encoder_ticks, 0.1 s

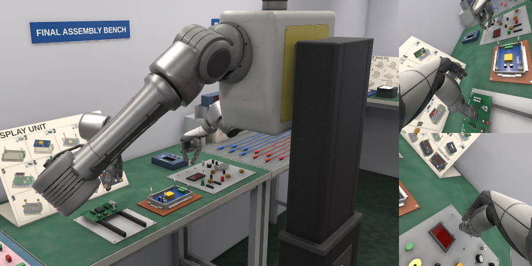R joints 19 51 -58 119 9 -55 57, 523 -196 866, 5 2 -100, 94 34 6, 0, tips 17 40 134, 17 61 135, 7 48 68, -11 46 60. L joints 18 50 -43 125 41 -60 11, 505 179 910, 0 0 -100, -65 76 0, 87, tips 10 1 134, 26 -102 135, 7 -102 136, -11 -43 71. Torso joints 845. Base. Camera -497 898 1418, 64 -72 -28, -75 -66 0
2263,2633,1384,3405,2145,1417,2692,0,17,40,134,17,61,135,7,48,68,-11,46,60,2248,2611,1558,3473,2519,1366,2168,87,10,1,134,26,-102,135,7,-102,136,-11,-43,71,845,0,0,2048

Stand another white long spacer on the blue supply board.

2280,2577,1348,3453,2105,1316,2720,0,17,46,131,18,55,133,7,48,69,-11,45,61,2248,2612,1559,3473,2519,1366,2168,86,10,1,134,26,-102,135,7,-103,136,-11,-44,71,845,0,0,2048
